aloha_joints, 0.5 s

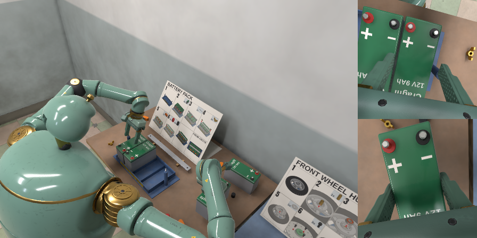R joints 89 91 -76 130 -131 93 20, 432 -409 906, 30 -4 -95, -14 -99 0, 65. L joints 117 16 -109 84 -96 110 -169, 489 83 915, -32 9 -94, 26 97 1, 69. Torso joints 227. Base. Camera -185 -624 1800, 66 42 -62, 55 -84 2
[2.045, 0.287, -1.907, 1.460, -1.676, 1.920, -2.948, 0.63, 1.554, 1.594, -1.325, 2.262, -2.281, 1.619, 0.350, 0.59, 0.227, 0.000, 0.000, 0.000]

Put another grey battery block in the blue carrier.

[2.136, 0.472, -1.886, 1.684, -1.761, 1.786, -2.579, 0.63, 1.589, 1.482, -1.268, 2.209, -2.194, 1.653, 0.044, 0.50, 0.227, 0.000, 0.000, 0.000]
